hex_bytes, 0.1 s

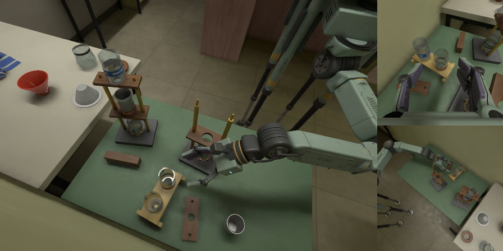R 26 535 190, -79 60 -8, -11 0 99, 74. Base. Camera 1476, 3 84 54, 100 -4 0

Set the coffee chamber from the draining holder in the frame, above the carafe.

7DB80280A7F67FC808616800800800
